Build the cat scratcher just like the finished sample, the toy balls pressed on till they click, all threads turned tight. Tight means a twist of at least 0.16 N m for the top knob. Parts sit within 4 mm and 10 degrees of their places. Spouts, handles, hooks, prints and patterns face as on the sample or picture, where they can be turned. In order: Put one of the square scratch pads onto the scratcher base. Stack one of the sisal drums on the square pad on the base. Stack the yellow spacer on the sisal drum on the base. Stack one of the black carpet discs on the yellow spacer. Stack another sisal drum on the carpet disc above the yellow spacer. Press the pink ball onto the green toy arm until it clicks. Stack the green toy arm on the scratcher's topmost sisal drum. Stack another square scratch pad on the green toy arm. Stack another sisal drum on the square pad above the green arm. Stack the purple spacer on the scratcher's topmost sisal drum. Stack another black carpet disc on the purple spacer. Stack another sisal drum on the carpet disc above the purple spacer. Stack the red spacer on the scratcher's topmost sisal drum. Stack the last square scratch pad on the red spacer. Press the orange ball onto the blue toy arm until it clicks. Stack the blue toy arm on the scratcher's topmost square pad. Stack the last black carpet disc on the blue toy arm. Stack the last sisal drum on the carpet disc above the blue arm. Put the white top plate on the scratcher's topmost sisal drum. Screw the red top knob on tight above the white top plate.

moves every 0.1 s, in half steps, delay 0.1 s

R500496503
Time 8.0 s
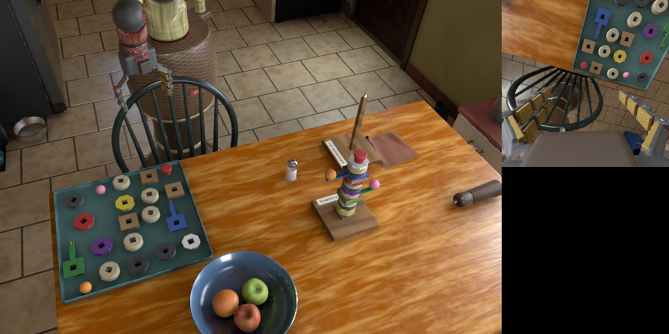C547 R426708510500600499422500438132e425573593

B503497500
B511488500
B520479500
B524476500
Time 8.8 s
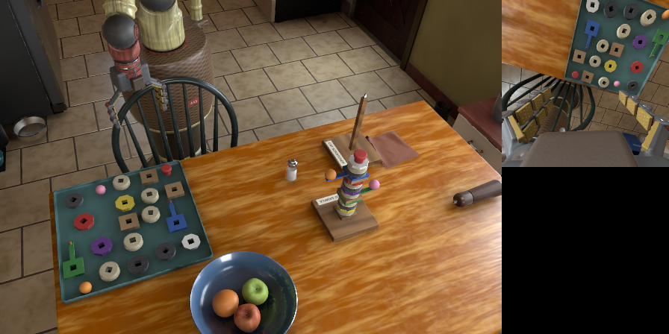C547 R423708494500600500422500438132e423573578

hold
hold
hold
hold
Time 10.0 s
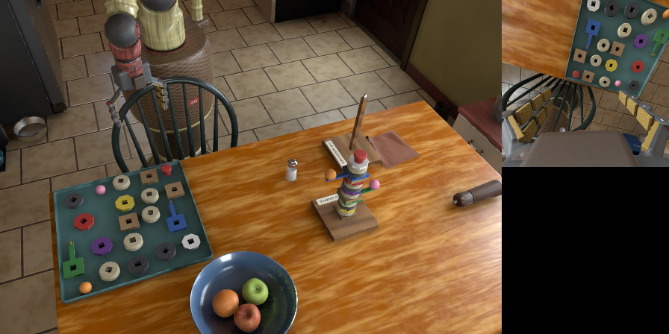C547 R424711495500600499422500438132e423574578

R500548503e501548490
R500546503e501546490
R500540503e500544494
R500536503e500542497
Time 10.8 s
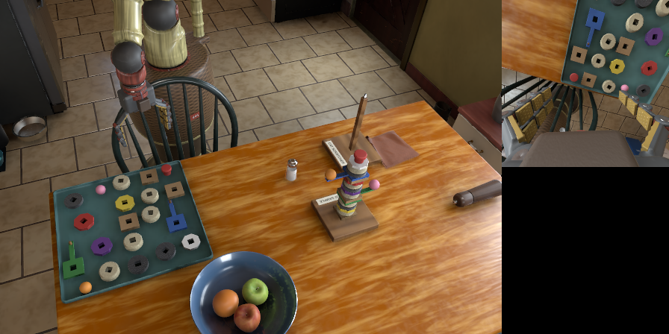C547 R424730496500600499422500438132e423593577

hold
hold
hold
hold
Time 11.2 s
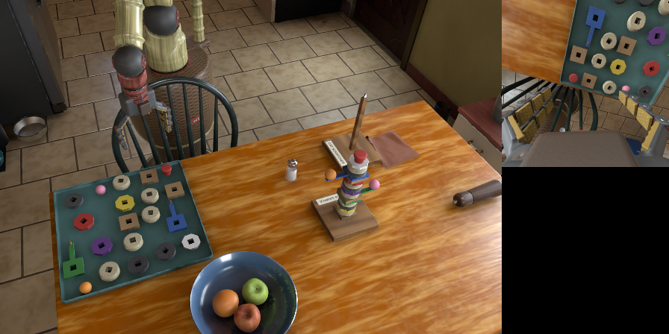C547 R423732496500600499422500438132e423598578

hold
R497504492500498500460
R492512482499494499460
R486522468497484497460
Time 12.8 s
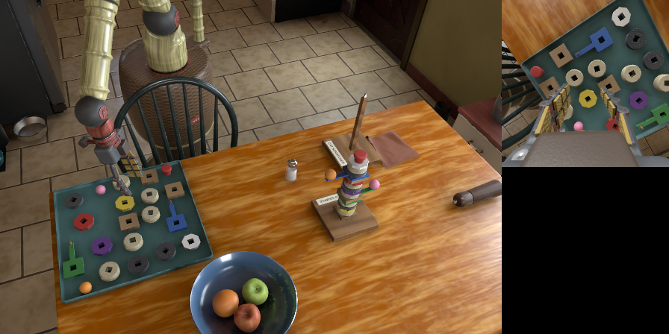C547 R412752467519598498487501401067e412616550

R482524463497464492500
R482524463500464492500
R484526464500466492500
R482528460500468492500
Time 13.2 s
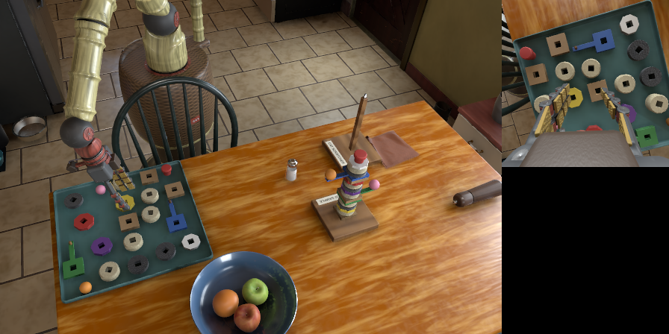C547 R408758458525597504515501401067e407627539

R481528459501470493500
R485522465501480496500
R492514476499492499500
R497504489
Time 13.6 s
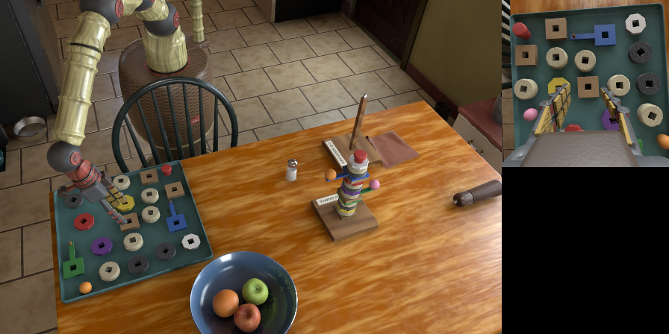C547 R405765449528595511533501406067e403640529

R499498499497500500500
hold
R500496503
hold
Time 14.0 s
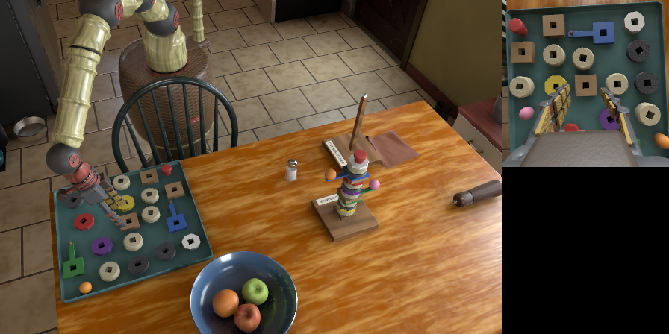C547 R404765448528596510534500406067e403641528

hold
R502494504
R502492504
hold
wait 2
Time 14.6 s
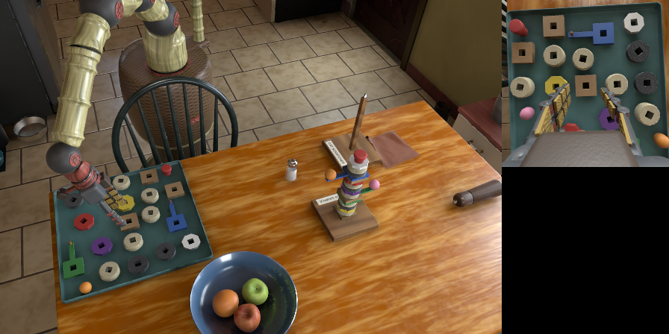C547 R405765449528596510533500406067e403641529

R500508503
R501520501
R503532503
R501536501500500500460
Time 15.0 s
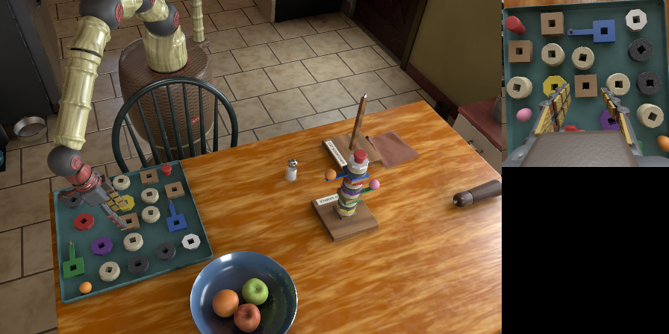C547 R405768448528596510533500406067e403642528

R500532503500500500460
R500522503500500500460
R500510503
R500500503499500501460
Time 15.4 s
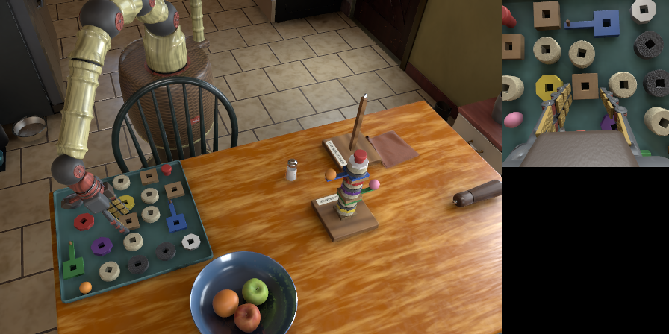C547 R405775448528595511534501406059e402647525

R501500501497500500460
R501500501499500499490
R501500501500502500490
R501500501500500500490
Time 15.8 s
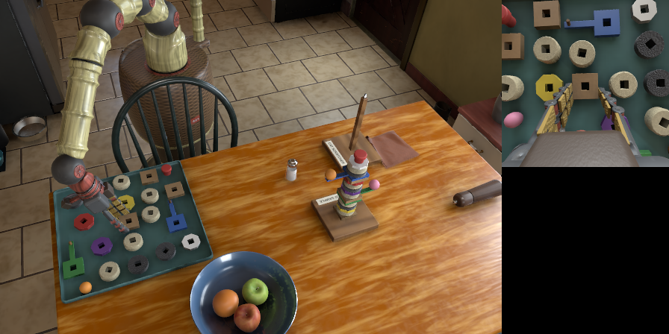C547 R405775448528596510533501406055e402647525

hold
R502500504499500499500
hold
hold
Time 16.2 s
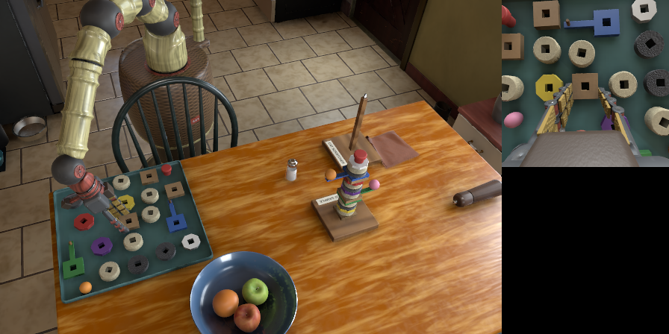C547 R405775448528596510533500406055e402647525

hold
R503486503
R503470503
R502438504
R506416508
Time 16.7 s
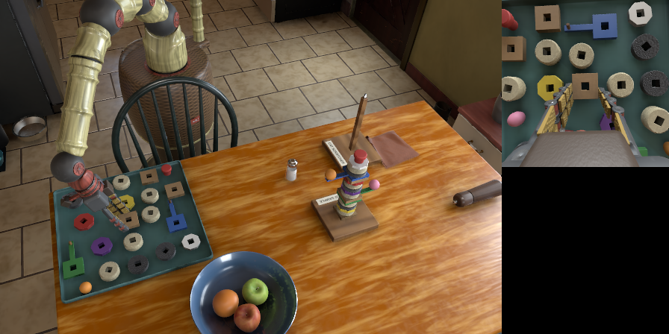C547 R405769448528596510533500406055e403643527

R523402513
R545404522
R567420528
R584438535
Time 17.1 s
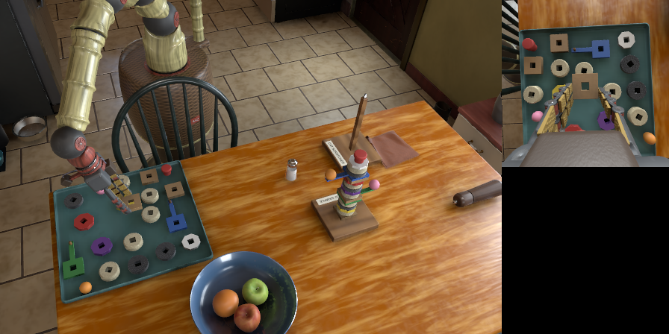C547 R414750452528596509533499406055e409629536

R593454540
R596460543
R597464544
R599464543
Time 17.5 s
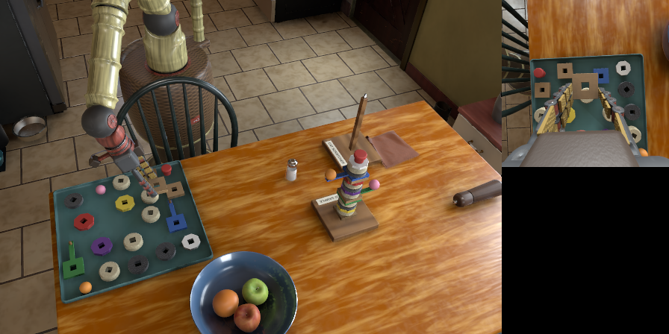C547 R432743460527596509533500406055e416622542

R597464542
R597464542
R597464544
R597464544
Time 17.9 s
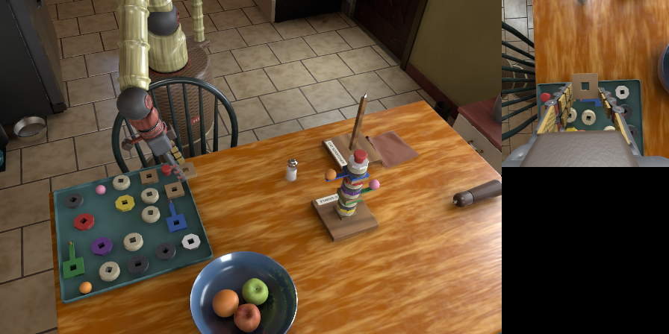C547 R457734470527596509533500406055e428612553

R597464542
R597462542
R597462542
R596464543500500500500
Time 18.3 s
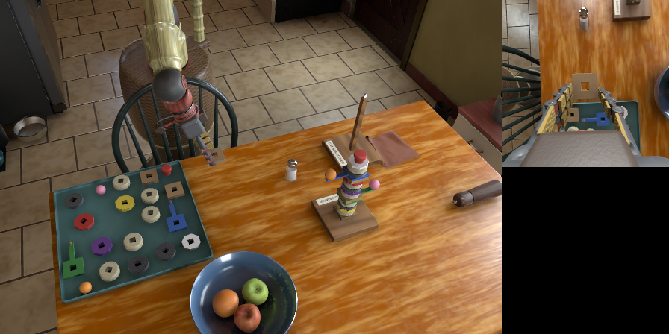C547 R475728478528596509533500406055e435609559

R596466543
R597464542
R597462542
R597464542501500499500
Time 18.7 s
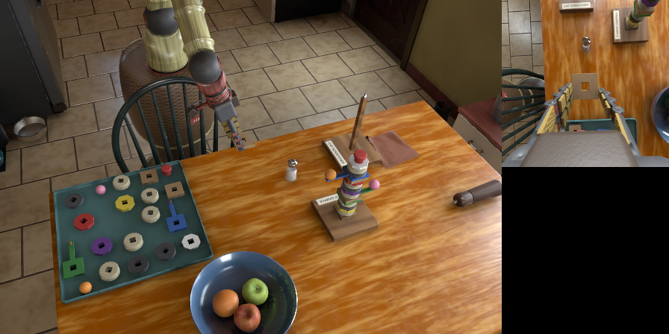C547 R499720488527596509533500406055e444605567

R597464542
R596464543
R596464543
R594464542
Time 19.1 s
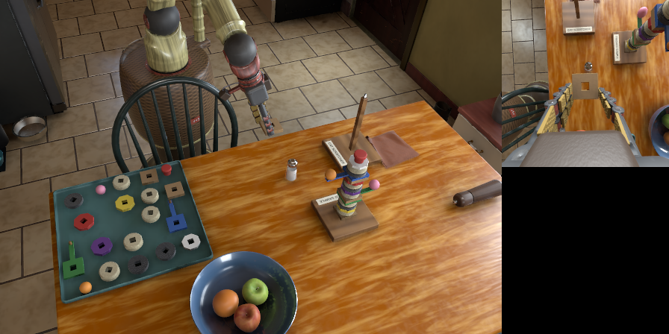C547 R518714496527596510533500406055e450604571

R596462540
R596464540
R596466540
R594468539
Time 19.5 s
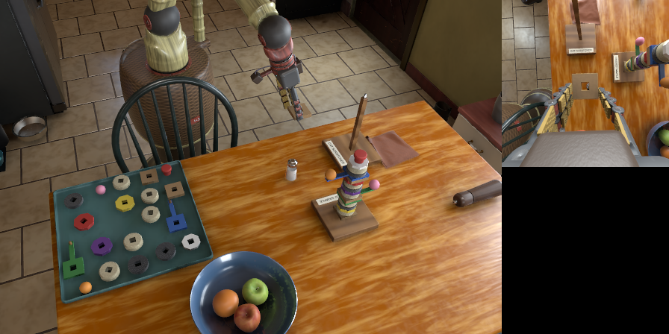C547 R540707505527596510533500406055e457604574

R594470542
R594472542
R596474540
R597480542
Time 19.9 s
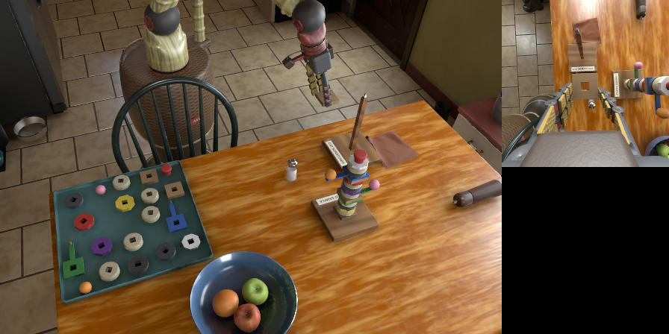C547 R562701514527596510533500406055e467606576

R597484542
R597486542
R591490539
R580494534
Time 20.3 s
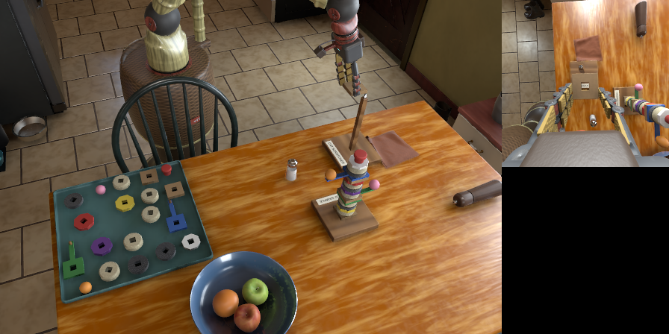C547 R584698523527596510533500406055e479612577

R555496525
R532494515499502499500
R512494508
hold
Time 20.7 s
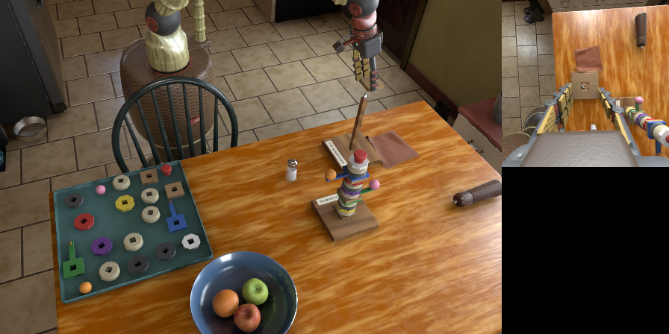C547 R596698528527596509532500405055e487617577

R496498499501500499500
hold
hold
hold
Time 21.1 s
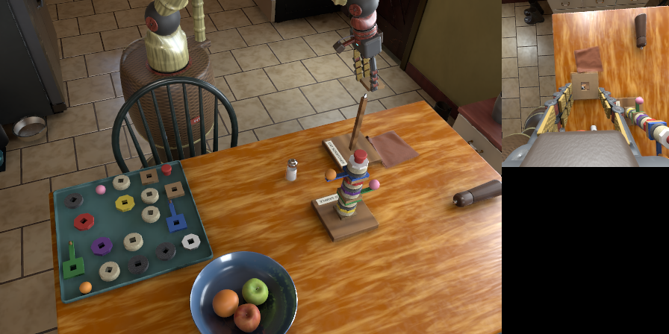C547 R596698528528596510532500405055e487617577

hold
R494494500
R492494500
R493496499
hold
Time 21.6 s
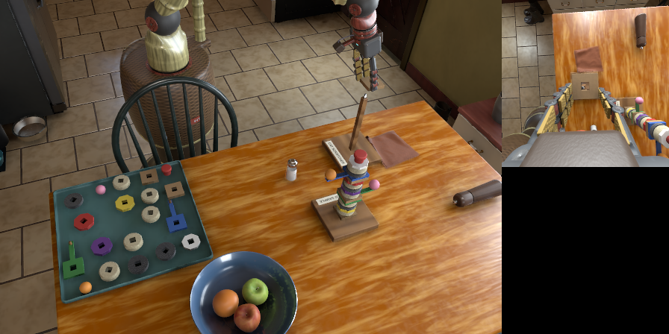C547 R595698528528596510532500405055e487617577

hold
hold
R493508505500498500500
R489522506501498499500
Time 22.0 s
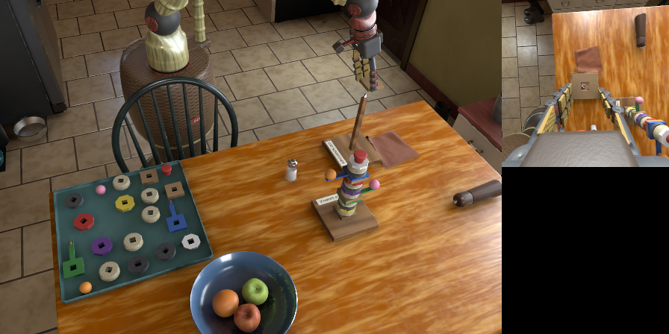C547 R595698527528596510532500405055e487617577

R488536508501498499500
R488540508501498499500
R490540505503498500500
R493538502
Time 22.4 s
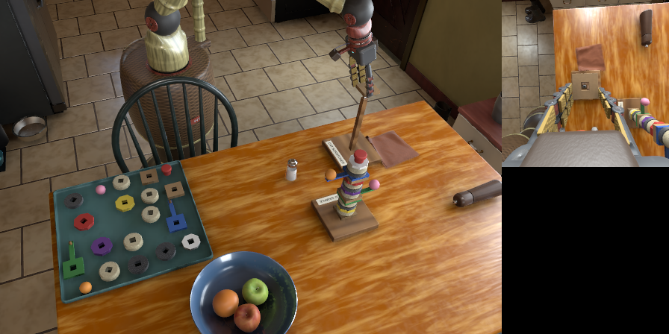C547 R593706529528595511534501406055e487617577

R497530500
R499526501
R496536502
R496556502
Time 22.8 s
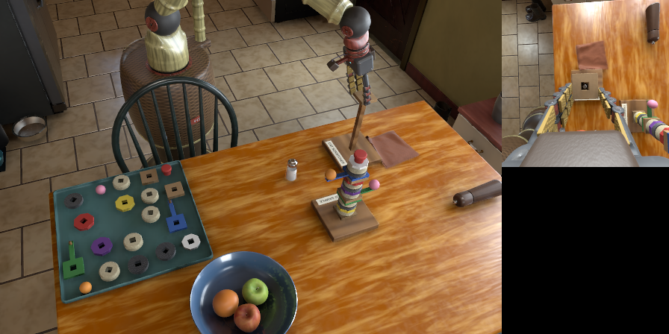C547 R593713529528595512534502406055e488619576

R497572500
R497580500
R497584500
R497582500
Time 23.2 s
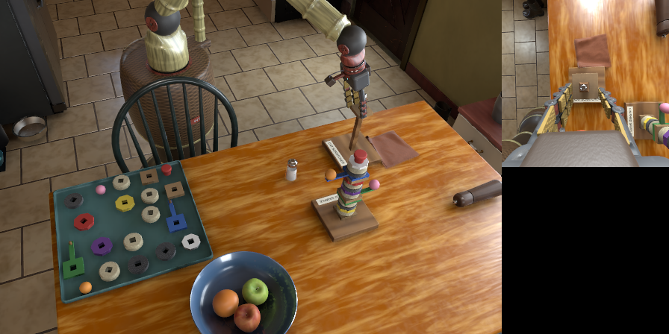C547 R593729529527595512534502406055e491624574

R497584500
R499586501
R499584501
R499582501
